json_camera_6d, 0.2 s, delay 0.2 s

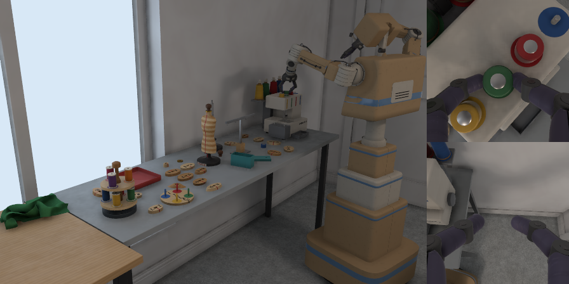R 858 -562 2613, -55 54 64, 64 -22 74, 28, tips 0 -23 146, 0 22 147. L 464 -322 2523, -3 67 74, 100 -2 6, 25, tips 0 21 145, 0 -21 146. Base. Camera 721, 0 -95 -30
{"right": {"position": [0.858, -0.562, 2.613], "rotation": [-0.544, -0.808, 0.223, 0.636, -0.224, 0.739], "gripper": 0.028, "thumb": [0.000, -0.023, 0.146], "index": [0.000, 0.022, 0.147]}, "left": {"position": [0.464, -0.322, 2.523], "rotation": [-0.056, -0.744, 0.666, 0.998, -0.024, 0.057], "gripper": 0.025, "thumb": [0.000, 0.021, 0.145], "index": [0.000, -0.021, 0.146]}, "base": [0.000, 0.000, 0.000]}

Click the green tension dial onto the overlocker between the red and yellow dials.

{"right": {"position": [0.858, -0.562, 2.614], "rotation": [-0.544, -0.809, 0.223, 0.636, -0.224, 0.739], "gripper": 0.029, "thumb": [0.000, -0.023, 0.147], "index": [0.000, 0.022, 0.147]}, "left": {"position": [0.464, -0.315, 2.526], "rotation": [-0.055, -0.745, 0.665, 0.998, -0.023, 0.057], "gripper": 0.010, "thumb": [0.000, 0.000, 0.136], "index": [0.000, 0.009, 0.133]}, "base": [0.000, 0.000, 0.000]}
